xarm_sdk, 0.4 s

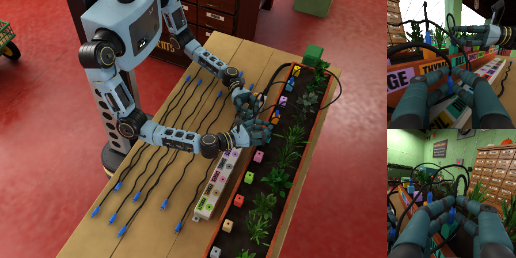R 655 -108 160, 70 71 3, 70 -69 18, 1, tips 18 -1 129, 19 16 131, -19 12 130, -19 -11 130. L 569 2 71, 71 -71 2, -71 -71 -1, 1, tips 18 7 132, 19 -11 132, -19 -13 130, -19 8 129. Base. Camera 752 -911 1202, -26 53 -81, 90 43 0
right.set_servo_cartesian([655.0, -107.9, 160.2, 82.1, -79.4, 143.1])
right.set_gripper_position(7)
right.move_thumb(18.3, -1.2, 129.2)
right.move_index(18.6, 16.0, 131.3)
right.move_middle(-18.6, 12.0, 129.9)
right.move_ring(-18.6, -10.8, 130.3)
left.set_servo_cartesian([568.6, 2.1, 70.5, -18.8, -88.8, 153.6])
left.set_gripper_position(10)
left.move_thumb(18.4, 6.5, 131.9)
left.move_index(18.6, -11.0, 131.5)
left.move_middle(-18.6, -12.9, 130.1)
left.move_ring(-18.6, 7.7, 129.3)
base.move(0.0, 0.0, 0.0)

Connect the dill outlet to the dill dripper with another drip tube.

right.set_servo_cartesian([657.3, -108.2, 158.5, 82.1, -79.5, 143.1])
right.set_gripper_position(0)
right.move_thumb(18.3, 15.7, 119.3)
right.move_index(18.6, -16.0, 113.3)
right.move_middle(-18.6, -15.5, 113.8)
right.move_ring(-18.6, 17.6, 113.4)
left.set_servo_cartesian([570.2, 2.5, 69.1, -19.6, -88.6, 154.5])
left.set_gripper_position(3)
left.move_thumb(18.4, -10.4, 122.9)
left.move_index(18.6, 13.0, 119.5)
left.move_middle(-18.6, 7.4, 121.2)
left.move_ring(-18.6, -9.3, 120.8)
base.move(0.1, -0.1, 0.0)
